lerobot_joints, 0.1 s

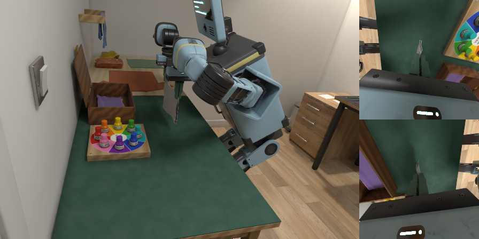R joints 145 27 -84 118 -66 94 -2, 377 -69 177, 0 0 -100, -100 -9 0, 2. L joints 145 43 -82 129 -64 97 3, 359 156 176, -1 0 -100, 100 8 -1, 2. Torso joints 301. Base. Camera 574 1114 551, -21 -87 -44, -98 19 11
{"right_j1.pos": 145.4, "right_j2.pos": 26.7, "right_j3.pos": -84.4, "right_j4.pos": 118.4, "right_j5.pos": -65.6, "right_j6.pos": 93.9, "right_j7.pos": -1.7, "right_grip.pos": 2, "left_j1.pos": 144.9, "left_j2.pos": 43.3, "left_j3.pos": -82.2, "left_j4.pos": 129.0, "left_j5.pos": -63.5, "left_j6.pos": 97.1, "left_j7.pos": 3.3, "left_grip.pos": 2, "t1.pos": 300.6, "forward.pos": 0.0, "left.pos": 0.0, "turn_left.pos": 0.0}

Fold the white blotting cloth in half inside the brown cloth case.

{"right_j1.pos": 145.4, "right_j2.pos": 26.6, "right_j3.pos": -84.4, "right_j4.pos": 118.3, "right_j5.pos": -65.6, "right_j6.pos": 94.0, "right_j7.pos": -1.7, "right_grip.pos": 3, "left_j1.pos": 144.8, "left_j2.pos": 43.4, "left_j3.pos": -82.2, "left_j4.pos": 129.0, "left_j5.pos": -63.6, "left_j6.pos": 97.2, "left_j7.pos": 3.2, "left_grip.pos": 3, "t1.pos": 300.6, "forward.pos": 0.7, "left.pos": -5.3, "turn_left.pos": 0.0}
